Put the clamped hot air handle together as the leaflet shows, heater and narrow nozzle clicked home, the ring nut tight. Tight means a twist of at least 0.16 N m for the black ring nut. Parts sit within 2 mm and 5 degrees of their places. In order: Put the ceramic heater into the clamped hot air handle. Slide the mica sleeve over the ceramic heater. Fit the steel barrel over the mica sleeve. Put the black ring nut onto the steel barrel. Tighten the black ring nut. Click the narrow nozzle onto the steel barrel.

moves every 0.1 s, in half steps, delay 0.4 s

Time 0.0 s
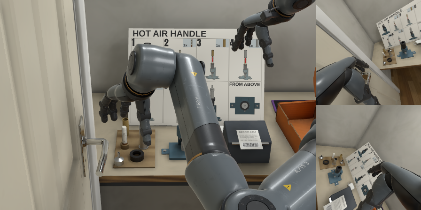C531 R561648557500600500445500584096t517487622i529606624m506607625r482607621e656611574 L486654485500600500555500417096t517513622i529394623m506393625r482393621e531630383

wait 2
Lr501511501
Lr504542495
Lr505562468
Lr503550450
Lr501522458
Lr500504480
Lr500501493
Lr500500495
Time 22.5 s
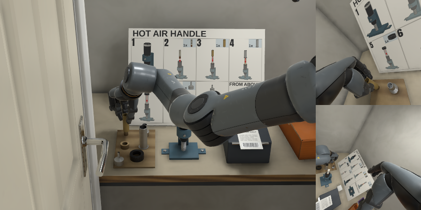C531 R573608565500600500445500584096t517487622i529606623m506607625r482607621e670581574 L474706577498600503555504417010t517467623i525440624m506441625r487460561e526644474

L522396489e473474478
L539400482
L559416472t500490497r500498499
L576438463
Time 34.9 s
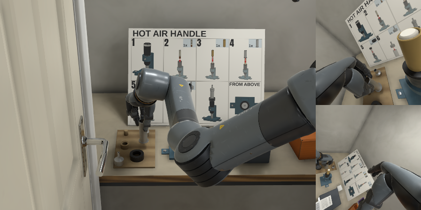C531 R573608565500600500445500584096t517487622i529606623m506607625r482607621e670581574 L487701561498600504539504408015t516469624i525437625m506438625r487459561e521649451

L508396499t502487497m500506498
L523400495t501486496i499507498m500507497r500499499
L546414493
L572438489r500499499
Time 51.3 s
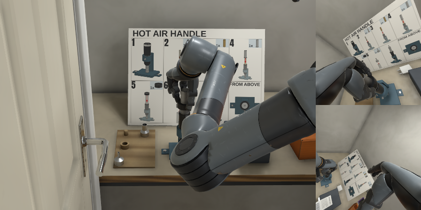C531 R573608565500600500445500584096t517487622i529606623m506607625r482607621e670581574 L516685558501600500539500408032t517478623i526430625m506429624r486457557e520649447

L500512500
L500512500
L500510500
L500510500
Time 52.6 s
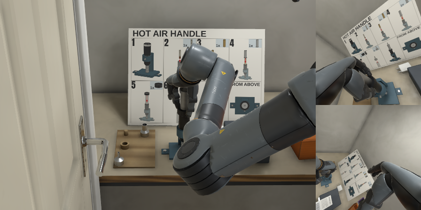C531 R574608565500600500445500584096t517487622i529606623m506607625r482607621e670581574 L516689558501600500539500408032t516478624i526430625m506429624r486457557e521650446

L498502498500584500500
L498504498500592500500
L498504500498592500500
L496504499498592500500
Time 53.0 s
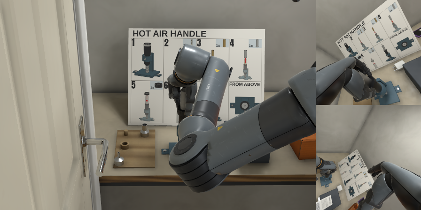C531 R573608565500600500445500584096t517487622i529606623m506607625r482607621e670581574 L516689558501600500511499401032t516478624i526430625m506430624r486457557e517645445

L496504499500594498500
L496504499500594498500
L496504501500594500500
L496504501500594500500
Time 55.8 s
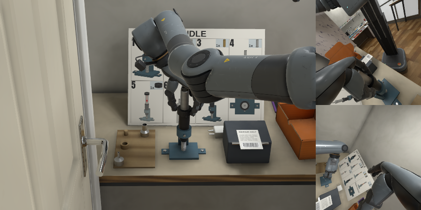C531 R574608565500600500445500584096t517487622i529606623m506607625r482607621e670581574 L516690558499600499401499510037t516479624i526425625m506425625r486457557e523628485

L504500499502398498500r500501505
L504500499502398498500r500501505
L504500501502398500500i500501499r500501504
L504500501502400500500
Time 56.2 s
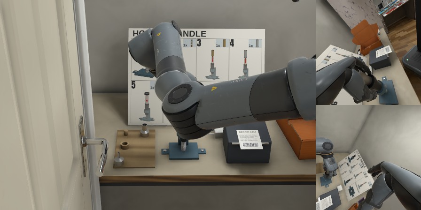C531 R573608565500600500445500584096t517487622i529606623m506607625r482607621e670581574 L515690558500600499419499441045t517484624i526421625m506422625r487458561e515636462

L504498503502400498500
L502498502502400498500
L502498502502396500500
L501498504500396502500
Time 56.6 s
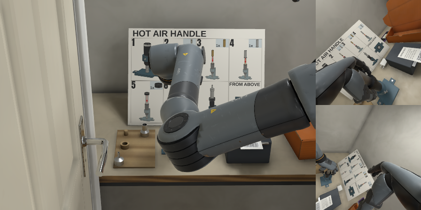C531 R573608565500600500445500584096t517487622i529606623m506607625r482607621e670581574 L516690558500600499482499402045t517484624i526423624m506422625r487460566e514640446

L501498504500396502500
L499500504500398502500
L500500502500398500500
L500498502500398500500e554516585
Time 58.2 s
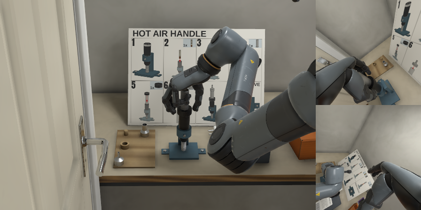C531 R573608565500600500445500584096t517487622i529606623m506607625r482607621e670581574 L516690559500600500600500505041t517482624i526424624m506425624r487460567e539658472

Li500504501m500499500
Li500504500
Lt500499500i500500499
Lt500493499i500502499m500503499r500500499
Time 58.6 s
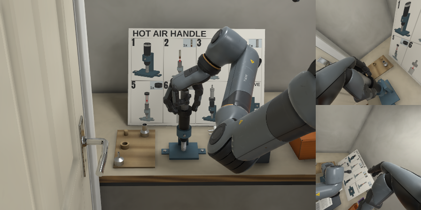C531 R573608565500600500445500584096t517487622i529606623m506607625r482607621e670581574 L516690559500600500600500505036t517481624i526430624m506428625r487460567e539658472

Lt500490498i500504499m500504499r500500497
hold
L500498498502502500500t501491498i500505499m500504499r500500497
L498498498502518500500t501489498i500506499m500505499r500500497
L498498498500540500500t501488498m500506498r500500497
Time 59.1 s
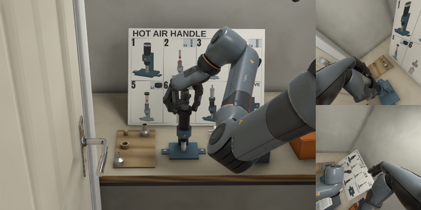C531 R573608565500600500445500584096t517487622i529606623m506607625r482607621e670581574 L516690559500600500600500505034t517480623i526431624m506428624r487460565e539658472

L500500498500566500500t500487498i499507499r500500497e458494443
L500500498500586500500t500485497m500506498r500500497
L498500498500596500500t501483496i499508498m500507498
L499500496502598500500t501482496r500499498
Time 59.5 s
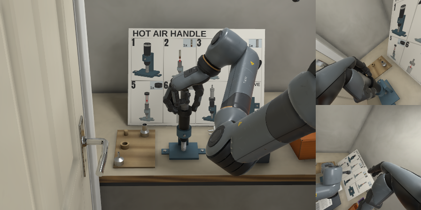C531 R574608565500600500445500584096t517487622i529606623m506607625r482607621e670581574 L516690559500600500600500491032t517479623i526431624m506429624r487460561e537658468

L499500496502598500500e447462434
L496502497502598500500r500499499
L496502497500598500500
L494502497500598500500t500483496r500499499
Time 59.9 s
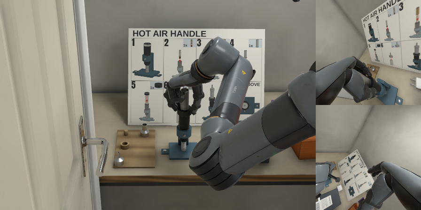C531 R574608565500600500445500584096t517487622i529606623m506607625r482607621e670581574 L517690559500600500572499430032t518479623i525432624m506429624r487459558e527655452

L494502497500598500500
L492502499502598500500
L492502499500598498500
L492502501500598498500
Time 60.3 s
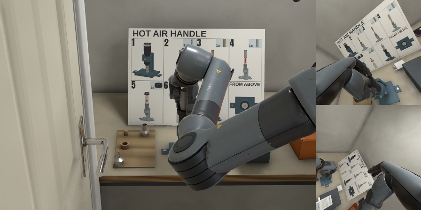C531 R574608565500600500445500584096t517487622i529606623m506607625r482607621e670581574 L517690558500600499507499400032t518479623i525432624m506429624r487458557e516644445

L491502503500600500500
L493502503500600500500
L493502503500598500500
L493502503500598500500t498484496i499511497
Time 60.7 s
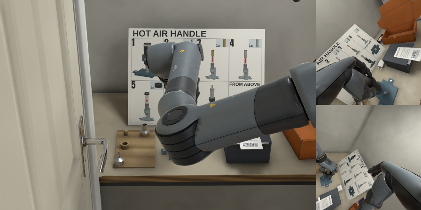C531 R574608565500600500445500584096t517487622i529606623m506607625r482607621e670581574 L516690557500600500439500421032t518478623i526431624m506429624r486458557e513635454

L493502505500598502500
L495502505500596502500
L495500505498580502500
L497500506498560502500t500486497m500508498
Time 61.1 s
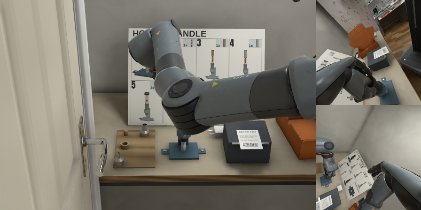C531 R574608565500600500445500584096t517487622i529606623m506607625r482607621e669581574 L516690557501600501401501483032t518478623i526430624m506429624r486458557e518631475

L497500506500532502500
L497500504500512502500
L497500504
hold
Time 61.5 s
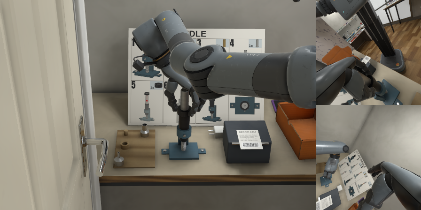C531 R574608565500600500445500584096t517487622i529606623m506607625r482607621e669581574 L516690557501600500409501541032t516477623i526430624m506428624r486458557e529624494

L500502502500500500500
hold
hold
hold
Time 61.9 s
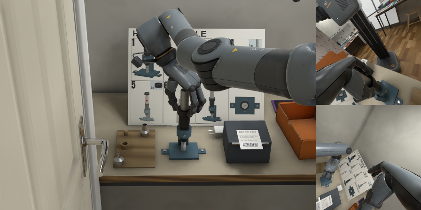C531 R574608565500600500445500584096t517487622i529606623m506607625r482607621e670581574 L516690557501600500411501545032t516477623i526430624m506428624r486458557e531623496

L499500504500496500500t501487498i499510498
L499500506500492502500t500494499i500505499m500503499
L499500506502482502500t500500499i500499500m500499500
L499500506502470500500t500501500
L499502504500452500500t500502500i500499500m500499500
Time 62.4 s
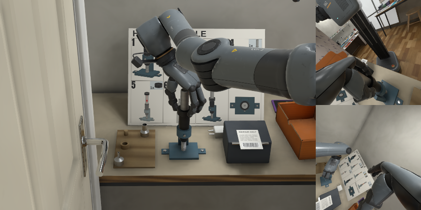C531 R574608565500600500445500584096t517487622i529606623m506607625r482607621e670581574 L516690557501600500411501545032t516477623i526430624m506428624r486458557e531623495

L500502502500434500500t500503500i500499500m500498500
L500500500502416500500t500504500i500498500m500496500
L500498498502404498500m500497500e449536391
L503498496500398498500m500499500
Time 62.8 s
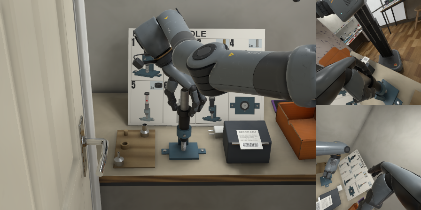C531 R574608565500600500445500584096t517487622i529606623m506607625r482607621e670581574 L516690558500600500404500529036t516479623i526427625m506426624r486458557e526626489

L504498499500396498500
L504498501502396498500i500499500r500501502
L504498501502396498500t500501500r500501505
L504498501502400498500i500499500r500501505
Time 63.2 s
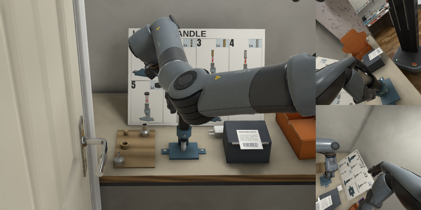C531 R573608565500600500445500584096t517487622i529606623m506607625r482607621e670581574 L515690558499600499406499466042t516482623i526424625m506423624r486458557e516634468

L504498501502402498500t500501501i500499500r500501506
L504498503502400498500m500499500r500501505
L504500503502398498500
L501498504502396500500r500500502
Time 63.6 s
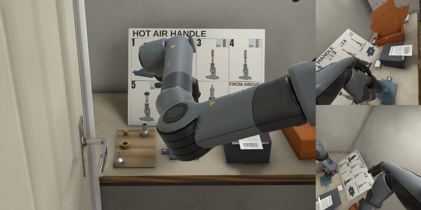C531 R573608565500600500445500584096t517487622i529606623m506607625r482607621e670581574 L516690558499600499456498410043t516483623i526424625m506423624r487459560e513638449

L499498504502398500500
L501498504500396500500
L500500502500396502500
L500498502500396502500e551526578
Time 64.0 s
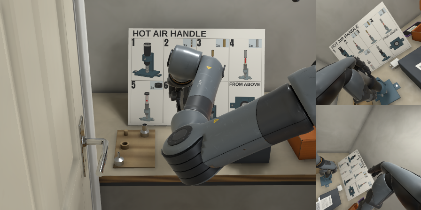C531 R573608565500600500445500584096t517487622i529606623m506607625r482607621e670581574 L516690558501600499528499404045t516484624i526423625m506422624r487460566e519648446

L500498502498400502500
L500498502498416502500
L502500502500438502500
L502500500500464500500
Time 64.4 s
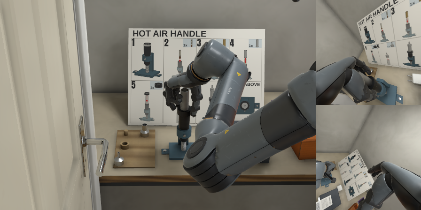C531 R573608565500600500445500584096t517487622i529606623m506607625r482607621e670581574 L516690558501600500587499450045t516484624i526423625m506422624r487460566e530657459

hold
hold
hold
Lt501497500i500502500m500502500
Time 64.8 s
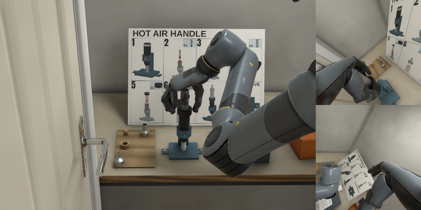C531 R574608565500600500445500584096t517487622i529606623m506607625r482607621e670581574 L516690559500600501600500503045t516484624i526423625m506422624r487460566e538658471

Lt501494500i500505500m500505500
hold
Lt500495500i500505500m500505500
Lt500501500i500505500m500505500
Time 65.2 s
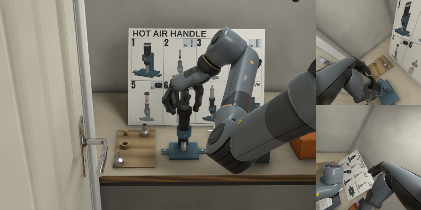C531 R573608565500600500445500584096t517487622i529606623m506607625r482607621e670581574 L516690559501600500600499505045t516484624i526423625m506422624r487460566e539658471

Li500505500m500501500
Lt500496499i500501500m500501499
Lt501487498i500502499m500504499r500500499
Lt501481496i500505498m500507498r500500497
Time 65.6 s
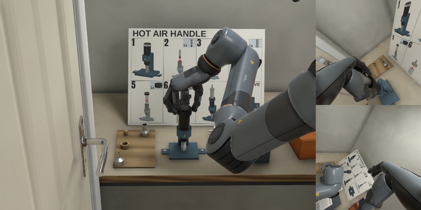C531 R574608565500600500445500584096t517487622i529606623m506607625r482607621e670581574 L516690559501600500600499505035t517480624i526429625m506427625r487460566e539658471

Li500507498
L498498500500502500500m500508497r500500497
L498498500500518500500r500500497
L498498500500540502500t501482496i499508499m500509498r500500497
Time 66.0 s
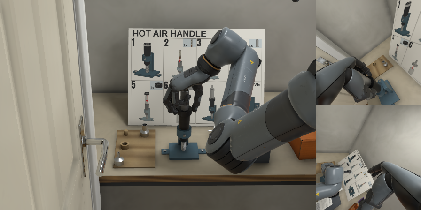C531 R573608565500600500445500584096t517487622i529606623m506607625r482607621e670581574 L516690559501600500600499505033t517479624i526430624m506428625r487460566e539658471

L498500498500566502500t501481495r500500497e456494443
L498500498500586500500r500500497
L498500498502596500500m500509497
L498500498502598500500r500499498e448470426
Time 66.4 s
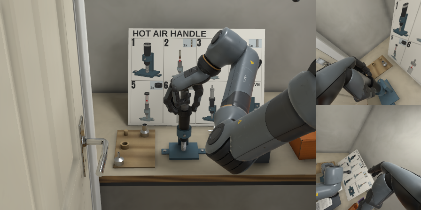C531 R574608565500600500445500584096t517487622i529606623m506607625r482607621e670581574 L516690559501600500600499496032t517478624i526431624m506428624r487460562e536658468

L498500498500598500500
L496502497500598500500
L496502497502600498500r500499499
L496502497502598498500
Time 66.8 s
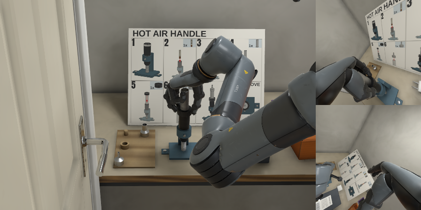C531 R574608565500600500445500584096t517487622i529606623m506607625r482607621e670581574 L517690559500600500578500437032t517478624i526431625m506429625r487460558e525654452

L496502499500598500500
L494502499500598500500
L494502501500598500500
L494502501500598500500
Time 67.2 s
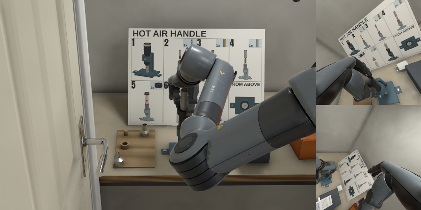C531 R574608565500600500445500584096t517487622i529606623m506607625r482607621e670581574 L517690558500600500515500401031t517478623i526431625m506429624r487458557e516643445

L494502501500600498500
L493502503500600498500
L493502505500598500500
L495502505500598502500t499482496i499510497r500499500
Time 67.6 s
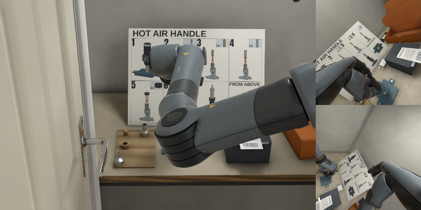C531 R574608565500600500445500584096t517487622i529606623m506607625r482607621e670581574 L516690558499600499446499416031t518478623i526430625m506429624r487458557e512634454

L495502505500598502500
L495502505500596500500
L497500506500580500500
L497500506500560502500
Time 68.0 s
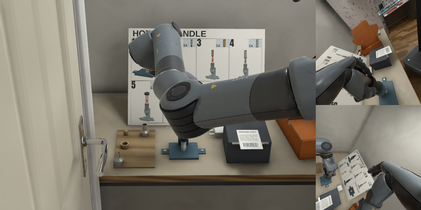C531 R574608565500600500445500584096t517487622i529606623m506607625r482607621e669581574 L516690557500600500403500474031t518477623i526429625m506429624r487458557e518630475

L497500504500534502500
L499500504
L499500504500502502500
hold
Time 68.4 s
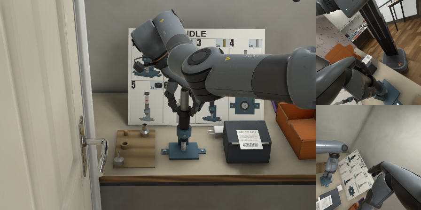C531 R574608565500600500445500584096t517487622i529606623m506607625r482607621e669581574 L516690557501600500407501536031t518476623i526429625m506428624r486457557e529624494

L500500502500500500500
hold
hold
L500500502
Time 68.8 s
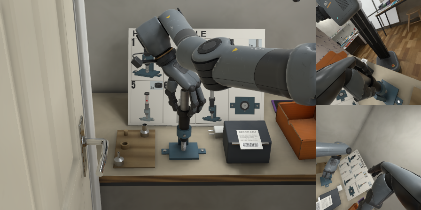C531 R573608565500600500445500584096t517487622i529606623m506607625r482607621e670581574 L516690557501600500411501545031t517476623i526429624m506428625r486457557e531623496

Lt500485497i499510498m500509497
L499500504500498500500t500493499i500504499m500504499
L499502506500494502500t501500500i500499500m500499500
L499500506502486502500t500501500i500499500
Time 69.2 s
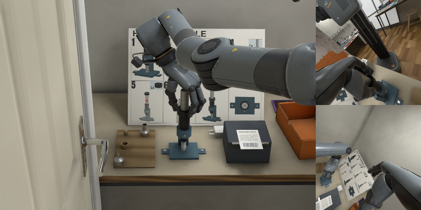C531 R574608565500600500445500584096t517487622i529606623m506607625r482607621e670581574 L516690557501600500411501545031t517476623i526429624m506428625r486457557e531623496

L501500504502476500500t500502500i500499500m500499500
L500502500500458500500t500503500i500499500m500498500
L500502500500440500500t500504500i500497500m500497500
L500500498500422498500t500505500i500496500r500502504
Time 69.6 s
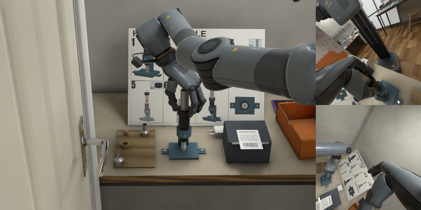C531 R574608565500600500445500584096t517487622i529606623m506607625r482607621e670581574 L515690558500600500409500542034t517477624i526427625m506426625r486457557e530624495

L502498498502406498500r500503506e445534393
L503500496502398498500i500499500r500502507
L503500496500398498500i500501500r500501506
L504500499500398498500
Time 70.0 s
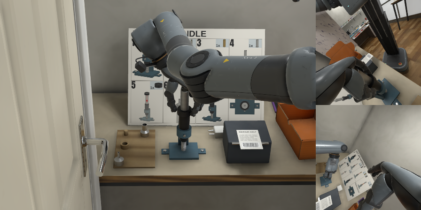C531 R573608565500600499445500584096t517487622i529606623m506607625r482607621e670581574 L516690558500600499400500499042t517482624i526423625m506423625r487458558e521629482

L504498501502398498500
L504500501502400498500
L504500501502402498500
L504500503502400500500
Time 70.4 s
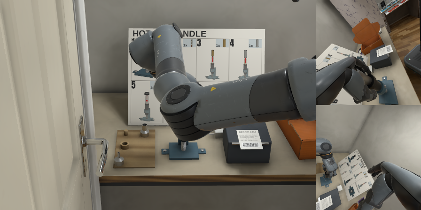C531 R573608565500600500445500584096t517487622i529606623m506607625r482607621e670581574 L515690558500600499422499438045t517484624i526422625m506422625r487460565e514635458

L504498503502398500500r500500501
L503498505502398500500
L501498504502398500500
L499498504500398500500
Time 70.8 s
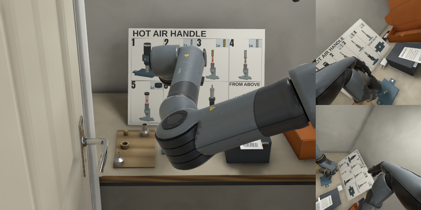C531 R573608565500600500445500584096t517487622i529606623m506607625r482607621e670581574 L516690558500600499485499401044t517484624i526423625m506422625r487460566e514640445

L500500502500398500500
L500500502500396502500
L500498502498398502500
L502498502498412502500e549510580
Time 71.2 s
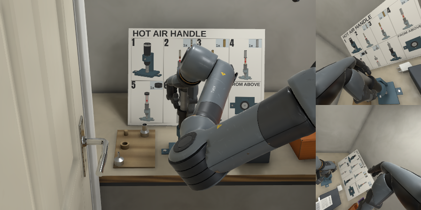C531 R573608565500600500445500584096t517487622i529606623m506607625r482607621e670581574 L516690558501600500557499418044t517484624i526423625m506422625r487460567e523652450

L502500502498432502500
L500500500498458502500
L500498500500482502500
hold
